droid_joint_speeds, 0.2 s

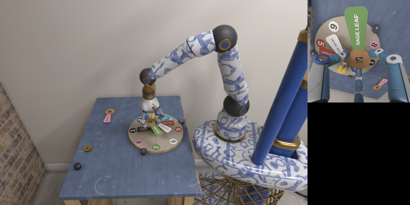R joints -39 17 -27 113 9 53 -6, 443 111 136, 0 0 -100, 97 23 0, 51, tips 0 -32 145, 30 17 146, -29 17 146. Torso joints 524. Base. Camera 174 814 784, 27 -77 -58, -95 -32 -2

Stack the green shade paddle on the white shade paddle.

[0.14, -0.14, -0.34, 0.19, 0.06, -0.04, 0.88, 0.75, 0.000, 0.000, 0.000, 0.000, 0.000, 0.000, 0.000, 0.000, 0.000, 0.000, 0.000, 0.000, 0.00]
